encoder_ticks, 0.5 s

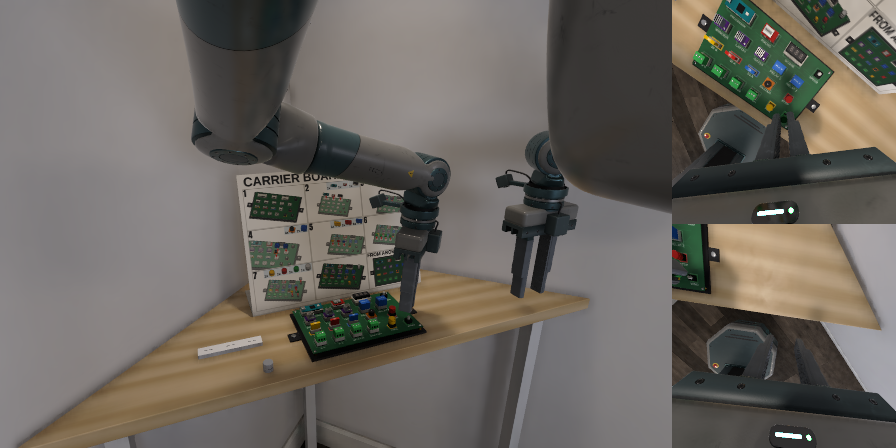R joints 35 52 -61 120 54 -90 59, 443 -285 97, 0 0 -100, 1 -100 0, 40. L joints 67 4 -103 83 -115 76 -49, 532 -73 60, 4 5 -100, 71 -70 -1, 13. Torso joints 866. Base. Camera -30 287 449, 89 -33 -32, -35 -94 0
2441,2640,1358,3417,2666,1018,2718,40,2807,2088,878,2991,742,2917,1493,13,866,0,0,2048

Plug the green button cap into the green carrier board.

2441,2639,1358,3417,2666,1019,2718,40,2801,2081,877,2986,736,2911,1497,0,866,0,0,2048
